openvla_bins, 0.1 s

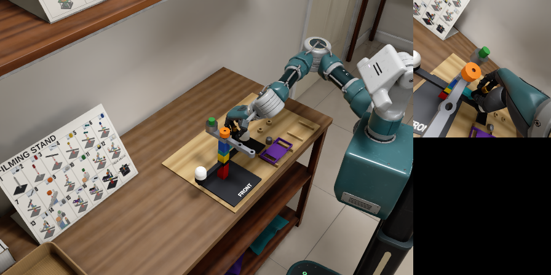R 104 -15 1456, 0 68 74, -76 -48 44, 7, tips 22 36 123, 24 66 126, 4 49 121, -10 43 56, -22 42 51. Base. Camera 1179, 1 -73 -69

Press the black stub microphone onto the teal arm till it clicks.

128 128 128 128 128 128 31 128 127 128 128 129 128 128 129 128 128 128 128 128 128 128 128 128 128
